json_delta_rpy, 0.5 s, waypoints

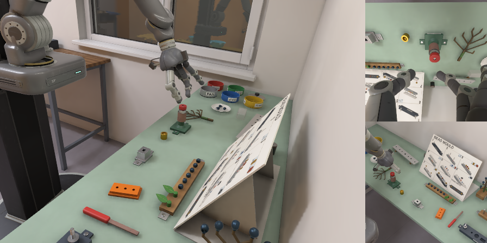R 573 169 164, 43 -9 -90, 18 98 -2, 51, tips 0 -39 176, 30 124 157, 0 36 178, -30 124 157. Camera 796 -663 494, -22 86 -46, 95 29 9

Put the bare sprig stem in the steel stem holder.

{"arm": {"position": {"x": 38.4, "y": 163.5, "z": -96.6}, "rotation": {"roll": -0.2, "pitch": -5.6, "yaw": -2.1}, "grip": 0.33, "thumb": {"thumb_x": 0.0, "thumb_y": 0.5, "thumb_z": -0.1}, "index": {"index_x": 0.0, "index_y": -0.1, "index_z": 0.0}, "middle": {"middle_x": 0.0, "middle_y": 0.2, "middle_z": 0.5}, "ring": {"ring_x": 0.0, "ring_y": -0.1, "ring_z": 0.0}}}
